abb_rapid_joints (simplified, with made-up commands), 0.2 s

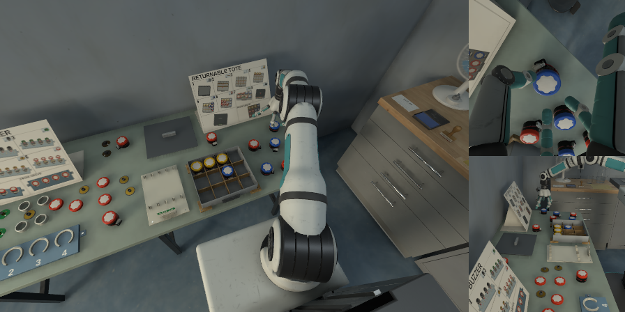R joints 26 71 50 0 59 165, 704 -311 873, 0 0 -100, -98 18 0, 62, tips 0 -39 147, 111 -36 131, 23 32 147, -23 32 147, -113 -36 129. Torso joints 752. Base. Camera 12 161 1688, 54 -19 -82, -33 -95 0
MoveAbsJ [25.7,70.7,49.9,-0.4,59.4,164.8], v10, fine, tool0;
g_MoveTo 61.7;
Set_thumb [0.0,-38.8,146.8];
Set_index [110.8,-36.0,131.1];
Set_middle [22.7,31.6,146.7];
Set_ring [-22.7,31.6,146.8];
Set_little [-112.6,-36.3,129.5];
Set_torso [751.5];
Set_base [0.0,0.0,0.0];

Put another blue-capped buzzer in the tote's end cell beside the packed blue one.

MoveAbsJ [25.9,72.7,48.5,0.3,58.4,163.8], v100, fine, tool0;
Set_thumb [0.0,-38.6,146.7];
Set_index [112.4,-36.9,129.4];
Set_middle [22.7,31.7,146.6];
Set_ring [-22.7,31.7,146.8];
Set_little [-112.5,-36.4,129.6];
Set_base [0.0,0.1,0.0];
